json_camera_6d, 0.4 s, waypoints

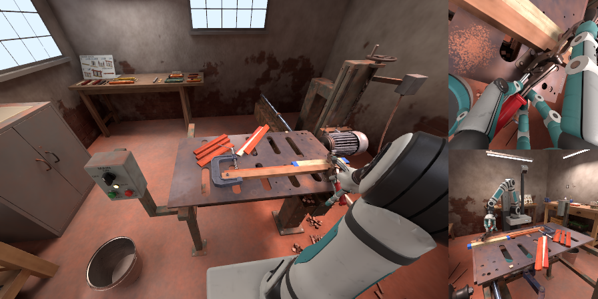R 534 156 720, 16 33 93, 93 26 -25, 13, tips 0 -14 147, 111 -36 131, 6 8 148, -11 16 146, -110 -36 132. Base. Head -7 40. Camera 630, 0 -77 -64
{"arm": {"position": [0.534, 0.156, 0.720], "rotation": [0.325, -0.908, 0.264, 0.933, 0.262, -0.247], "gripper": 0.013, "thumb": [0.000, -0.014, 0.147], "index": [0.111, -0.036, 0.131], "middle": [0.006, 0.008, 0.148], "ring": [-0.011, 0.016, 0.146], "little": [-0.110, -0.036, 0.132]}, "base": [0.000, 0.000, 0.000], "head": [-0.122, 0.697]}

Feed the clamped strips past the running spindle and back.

{"arm": {"position": [0.533, 0.154, 0.722], "rotation": [0.325, -0.908, 0.265, 0.933, 0.262, -0.247], "gripper": 0.007, "thumb": [0.000, 0.015, 0.126], "index": [0.103, -0.033, 0.138], "middle": [-0.009, -0.012, 0.129], "ring": [0.003, -0.005, 0.131], "little": [-0.102, -0.033, 0.139]}, "base": [0.000, 0.000, 0.000], "head": [-0.122, 0.697]}
